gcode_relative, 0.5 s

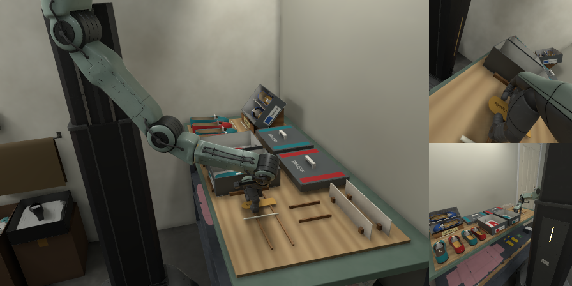R 211 487 17, -2 -1 -100, -100 7 2, 21, tips 23 28 128, 23 84 130, 8 53 83, -14 50 74. Base. Camera 1217 147 767, -89 19 -41, 25 97 -7

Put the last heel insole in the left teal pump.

G91 G1 X-27.4 Y8.6 Z64.4 A-2.9 B0.4 C-4.3 S18.0
